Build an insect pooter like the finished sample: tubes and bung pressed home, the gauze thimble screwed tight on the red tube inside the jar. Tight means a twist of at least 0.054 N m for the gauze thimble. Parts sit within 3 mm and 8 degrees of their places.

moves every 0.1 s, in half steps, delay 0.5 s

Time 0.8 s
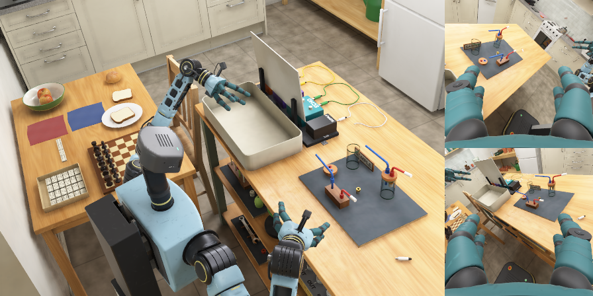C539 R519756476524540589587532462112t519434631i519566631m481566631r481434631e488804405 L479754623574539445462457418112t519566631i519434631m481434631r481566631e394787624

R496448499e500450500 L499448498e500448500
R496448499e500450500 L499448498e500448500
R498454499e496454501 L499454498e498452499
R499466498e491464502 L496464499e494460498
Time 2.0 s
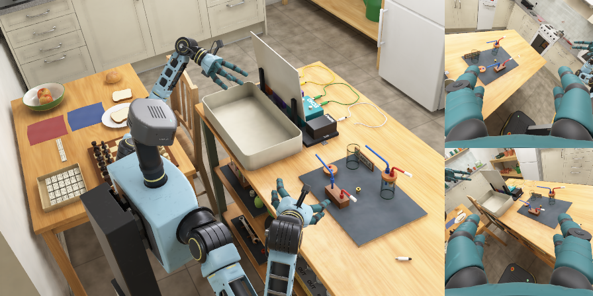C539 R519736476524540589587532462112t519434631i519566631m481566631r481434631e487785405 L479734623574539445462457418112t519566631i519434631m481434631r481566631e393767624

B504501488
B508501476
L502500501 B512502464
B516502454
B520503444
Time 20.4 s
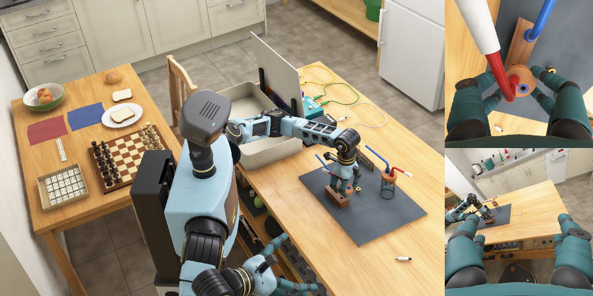C539 R509736423577540550540532414112t519434631i519566631m481566631r481434631e438785392 L568827569501600500571499571033t520524630i519475631m481474630r481525630e508782617

L499500502
L499504502t499480493i501535484m501535484r501465484
L499508502i501535484m501535484r501465484
L498510501i501535484m501535484r501465484
L498512501i501535484m501535484r501465484
L498514501i501535483m501535483r501465483
L498514501i501536483m501535483r501465483
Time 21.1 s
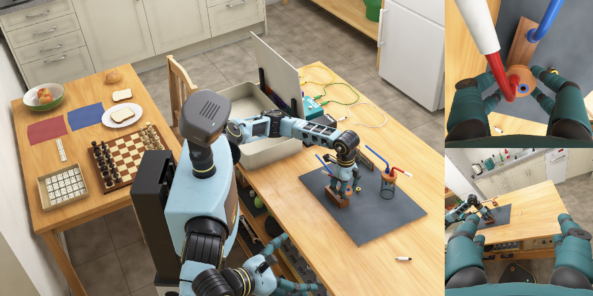C539 R509736423577540550540532414112t519434631i519566631m481566631r481434631e438785392 L568828569501600500571500571033t520524630i519475631m481474630r481525631e508782617

L498514501t499479493i502536484m502535483r502465483
L498510501i502536483m502536483r502465483
Li502536483m502536483r502465483
Li502536484m502535483r502465483
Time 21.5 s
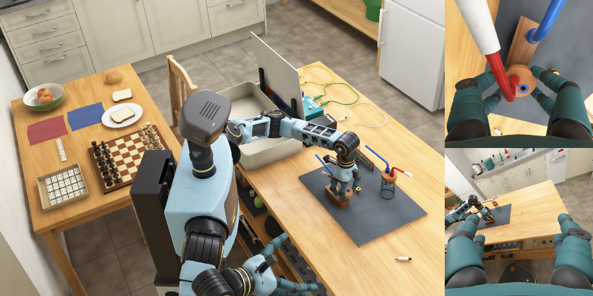C539 R509736423577540550540532414112t519434631i519566631m481566631r481434631e438785392 L567830569501600500571500571033t519524630i519475631m481474630r481525631e508782617

Li502535484m502535483r502465483
Li502535484m502535483r502465483
Lt499480493i502535484m502535483r502465483
Lt499489497i501519494m501519494r501481494
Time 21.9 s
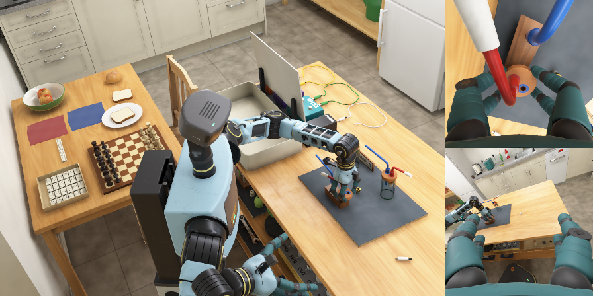C539 R509736423577540550540532414112t519434631i519566631m481566631r481434631e438785392 L567832569501600500571500571033t519524630i519475631m481474630r481525630e507783617

Lt500499500i500500501m500501500r500501500
L498496501t500502500i500498500m500498500r500502500
L498492501t500504500i500496500m500496500r500504500
L498484499
L499474496499500502500
L501468490499502502500
L503472482t500501500
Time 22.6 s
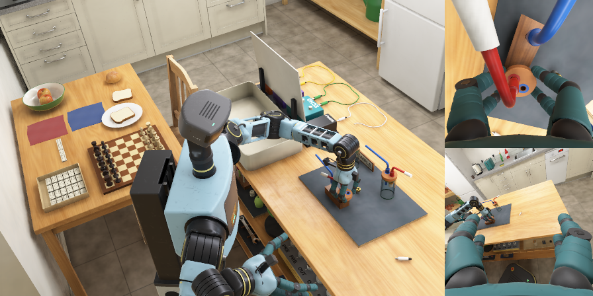C539 R509736423577540550540532414112t519434631i519566631m481566631r481434631e438785392 L567832569501600500571500571037t519526630i519472631m481472631r481527631e507783617

L503480482499504502500
Lt499502501i500499500r500501500
L499494496
hold
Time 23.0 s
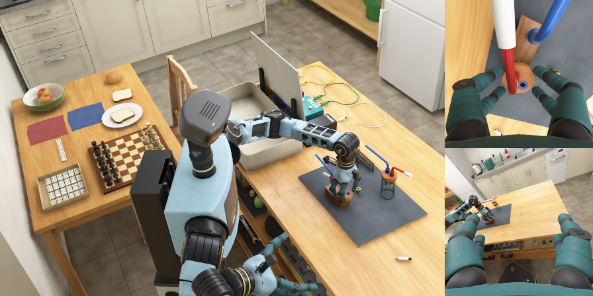C539 R509736423577540550540532414112t519434631i519566631m481566631r481434631e438785392 L567828568500600500571500571043t519529630i519470631m481470631r481530631e508782616

hold
hold
L498502499t500495500i500505500m500504500r500496500
L498504499
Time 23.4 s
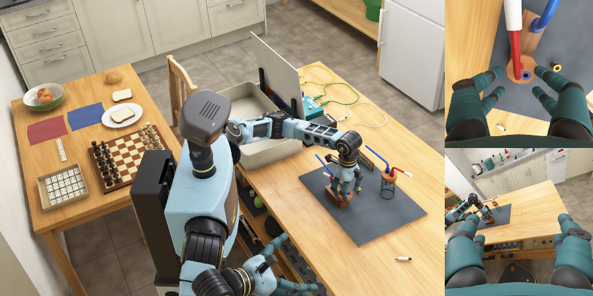C539 R509736423577540550540532414112t519434631i519566631m481566631r481434631e438785392 L568826566499600500572501569045t519531631i519469631m481469631r481530631e510782615

Lt500495500m500504500r500496500
L498504501t500495500i500505500m500504500r500496500
Lt500495500i500505500m500504500r500496500
L498502501t500495500i500505500m500504500r500496500
Lt500495500i500505500m500504500r500496500
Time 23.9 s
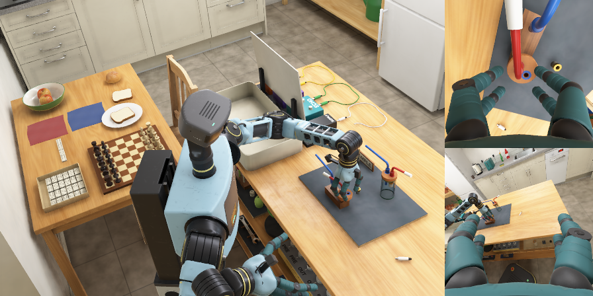C539 R509736423577540550540532414112t519434631i519566631m481566631r481434631e438785392 L568826566499600500572501569040t518528631i519472631m481472631r481529631e510782615

Lt500495500i500505500m500504500r500496500
Lt500495500i500505500m500504500r500496500
Lt500495500i500505500m500504500r500496500
Lt500495500i500505500m500504500r500496500
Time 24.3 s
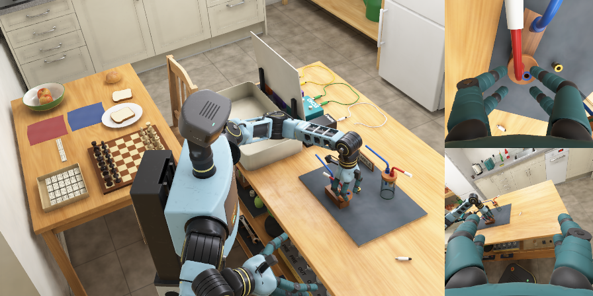C539 R509736423577540550540532414112t519434631i519566631m481566631r481434631e438785392 L568827566499600500572501569027t518521631i519478631m481476631r481524631e510782615

Lt500495500i500505500m500504500r500496500
Lt500495500i500505500m500499500r500501500
Lt500499499i500501499m500500501r500501500
Lt500493497i500511496m500510497r500490497
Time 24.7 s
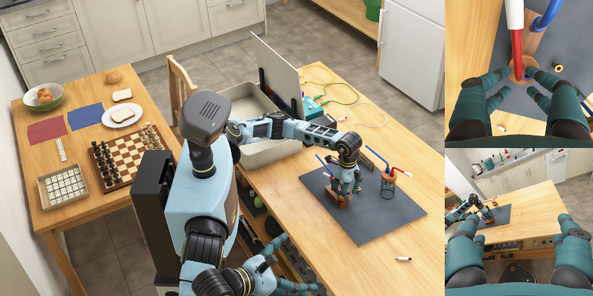C539 R509736423577540550540532414112t519434631i519566631m481566631r481434631e438785392 L568827566499600500572501569017t518516631i519482631m481480631r481520631e510782615

Lt500486493i500521489m500521491r500479491
Lt500481491i500528485m500527486r500473487
Lm500520489
Lt500482491i500527485m500515492r500485492
hold
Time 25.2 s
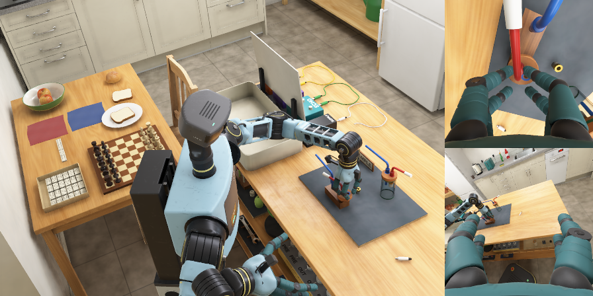C539 R509736423577540550540532414112t519434631i519566631m481566631r481434631e438785392 L568827566499600500572501569012t518513631i519485631m481482631r481518631e510782615

hold
L499498504500484500500
L502498507500466500500
L504498509500440500500
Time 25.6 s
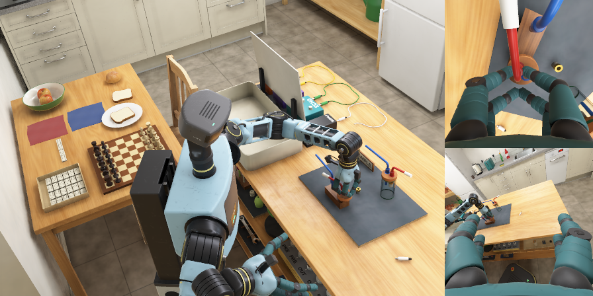C539 R509736423577540550540532414112t519434631i519566631m481566631r481434631e438785392 L568827566499600500572501569007t518511630i519487630m481495626r481505626e510782615

L505498512500422500500
L502498513500422500500
L501498511501438498500
L500498508501462498500
hold
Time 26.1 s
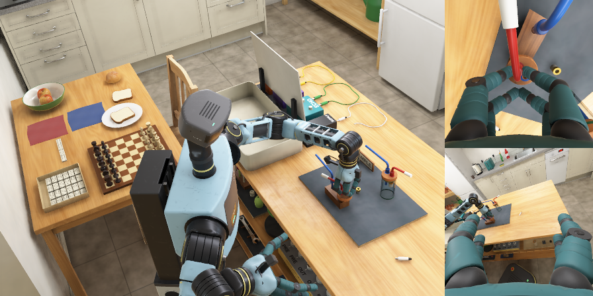C539 R509736423577540550540532414112t519434631i519566631m481566631r481434631e438785392 L569827567499600499555501584007t518511630i519487630m481495627r481506626e510783615

hold
hold
hold
L498512501t500473484i500540471m500528480r500472480
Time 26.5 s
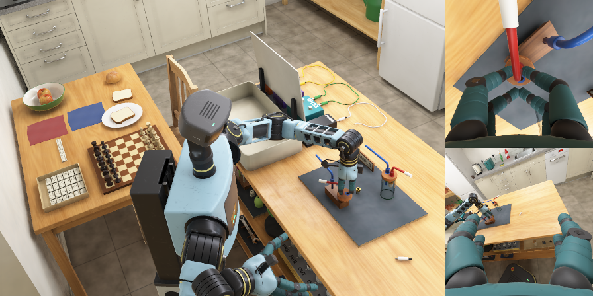C539 R509736423577540550540532414112t519434631i519566631m481566631r481434631e438785392 L569827568500600499525501597007t518511630i519487630m481495627r481506626e509784615

L498522501t500464473i500549452m500538463r500462463
L498528501t500464472i500549450m500538461r500462462
L498528501m500538461
L498528501t500464472r500462462
Li500548452
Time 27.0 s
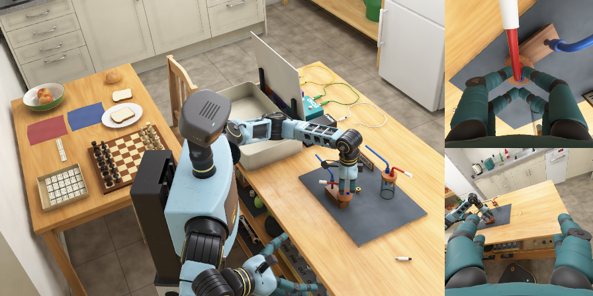C539 R509736423577540550540532414112t519434631i519566631m481566631r481434631e438785392 L569827568500600499522500597007t518511630i519487630m481495626r481505626e509784615

hold
hold
L499514502t500480489i500531481m500523484r500477484
L498504501500500500500t500501500i500501500m500501500r500501500
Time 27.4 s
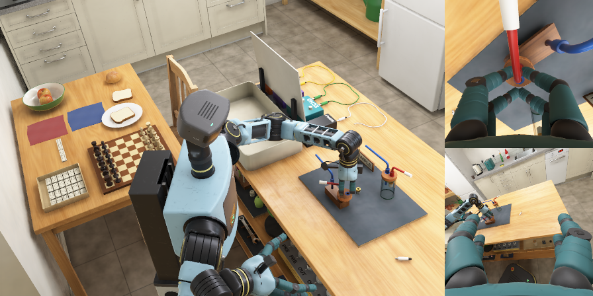C539 R508736423577540550540532414112t519434631i519566631m481566631r481434631e438785392 L569828568500600500522500597005t518510629i519488629m481496626r481504626e509784614

L498502501t500502500i500498500m500498500r500502500
L498498501t500503500i500496500m500496500r500504500
L498492501t500507500i500493500m500491501r500508501
L498480501t500509501i500491501m500489503r500510503
L498462501i500493501m500489503r500511503
L498446501498502499500t501504501i500497501m500492503r500508503
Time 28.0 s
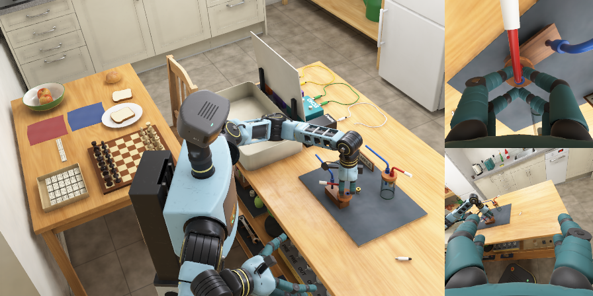C539 R509736423577540550540532414112t519434631i519566631m481566631r481434631e438785392 L569828568499600500522500597008t518512629i519487630m481494627r481506627e509784614

L499430502501508498500m500494502r500506502e512466508
L499424502503518497500e515450513
L501422504508540494500e515442515
L500428506512562489500
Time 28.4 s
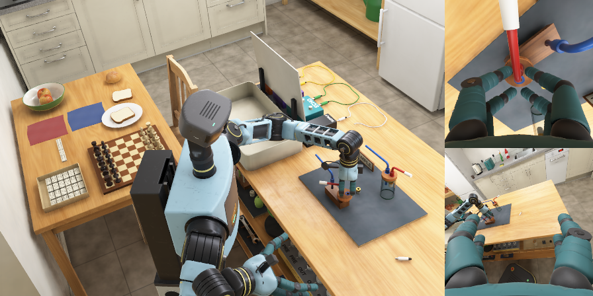C539 R509736423577540550540532414112t519434631i519566631m481566631r481434631e438784392 L569826568499600500522500597023t518519630i519480630m481486629r481514628e509783615

L502442509516584486500
L503458511521598485500
L504474514525606486500
L506488516529610487500
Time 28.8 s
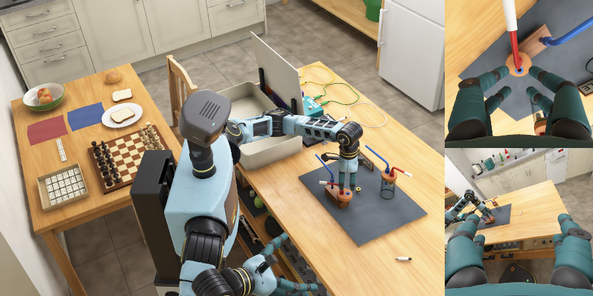C539 R509736423577540550540532414112t519434631i519566631m481566631r481434631e438785392 L569813568502600501532498595027t519522631i519478631m481479631r481521631e512776616

L508500517532610490500
L507508519536608491500
L507516519539608494500
L507524519541608495500
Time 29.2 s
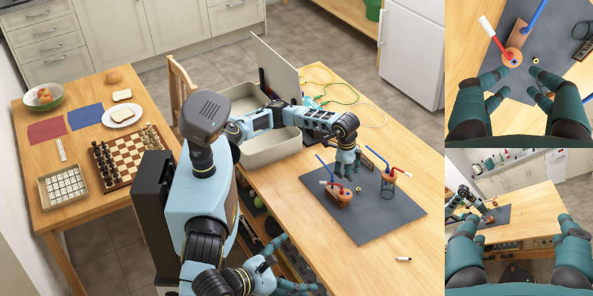C539 R509736423577540550540532414112t519434631i519566631m481566631r481434631e438785392 L570806570511599507570487570027t519522631i519478631m481479631r481521631e512771618

L508534517544606498500
L510540517546604499500
L510550517548602499500
L510560515548600499500
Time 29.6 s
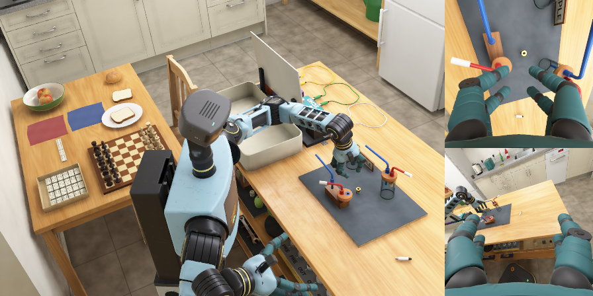C539 R509736423577540550540532414112t519434631i519566631m481566631r481434631e438784392 L572806573526595515596473503027t519522631i519478631m481478631r481521631e509769621

L513568514544586500500
L515568515535570500500
L515556513525546501500
L512540510
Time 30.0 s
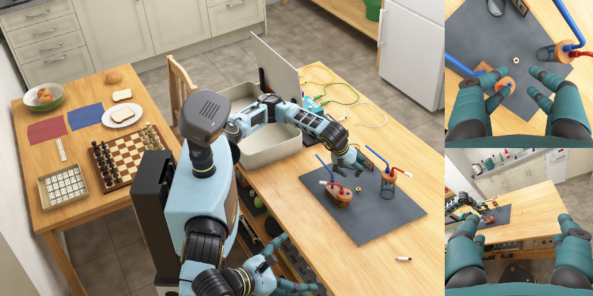C539 R509736423577540550540532414112t519434631i519566631m481566631r481434631e438784392 L575812576538590520578480441027t519522631i519478631m481478631r481521631e505768624

L507524506506510500500
hold
hold
hold
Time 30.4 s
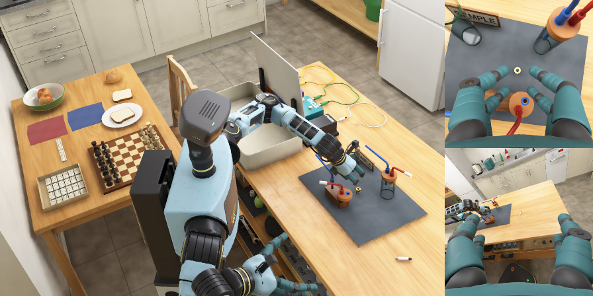C539 R509736423577540550540532414112t519434631i519566631m481566631r481434631e438784392 L577824578547586521545498411027t519522631i519478631m481478631r481521631e503770625

hold
L505508504
L511518505
L520534510
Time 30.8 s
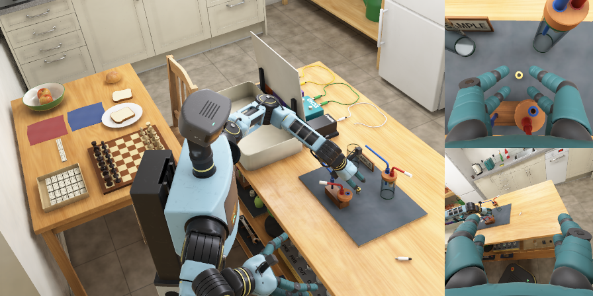C539 R509736423577540550540532414112t519434631i519566631m481566631r481434631e438784392 L579827579548585522541500409027t519522631i519478631m481478631r481521631e503771625

L526544512498500499500
L526546512
L522540510
L514530508
L509520507
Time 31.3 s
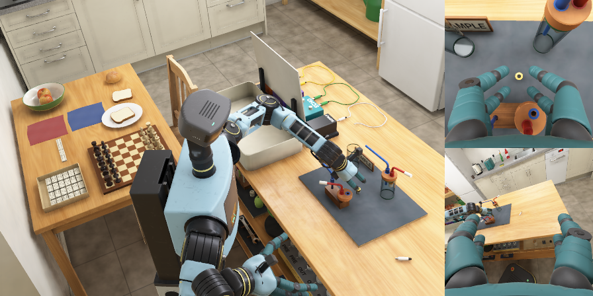C539 R509736423577540550540532414112t519434631i519566631m481566631r481434631e438784392 L580829579548585522541500409027t519522631i519478631m481478631r481521631e504772624

hold
hold
hold
hold
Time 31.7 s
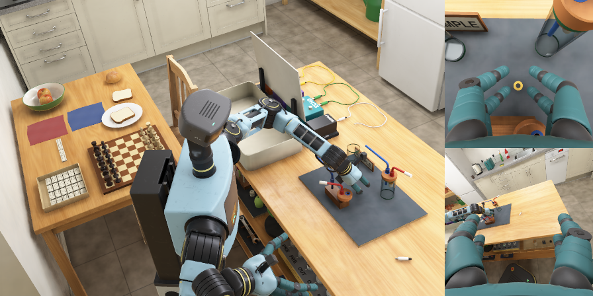C539 R509736423577540550540532414112t519434631i519566631m481566631r481434631e438784392 L584836581548585521541500409027t519522631i519478631m481478631r481521631e505774623

Lm500513500r500487500
hold
Lm500512500
Lm500508499r500492499
